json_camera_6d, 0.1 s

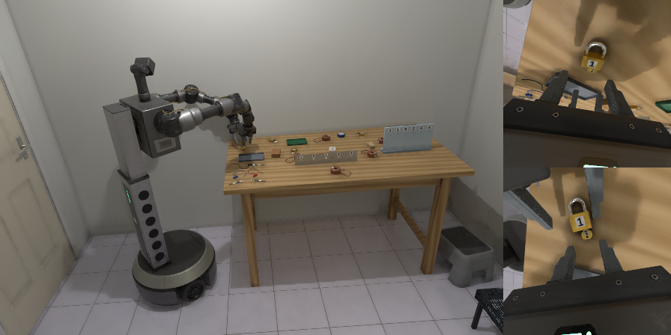R -33 -169 2359, -5 76 64, 87 -28 40, 40. L -71 -184 2401, 32 95 -4, 87 -28 40, 62. Base. Camera 989, -8 -89 -46
{"right": {"position": [-0.033, -0.169, 2.359], "rotation": [-0.486, -0.580, 0.653, 0.872, -0.283, 0.398], "gripper": 0.040}, "left": {"position": [-0.071, -0.184, 2.401], "rotation": [-0.366, 0.162, 0.916, 0.872, -0.284, 0.399], "gripper": 0.062}, "base": [0.000, 0.000, 0.000]}

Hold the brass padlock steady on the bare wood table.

{"right": {"position": [-0.037, -0.162, 2.373], "rotation": [-0.493, -0.578, 0.650, 0.869, -0.286, 0.405], "gripper": 0.040}, "left": {"position": [-0.067, -0.170, 2.415], "rotation": [-0.372, 0.165, 0.913, 0.868, -0.288, 0.405], "gripper": 0.062}, "base": [0.000, 0.000, 0.000]}
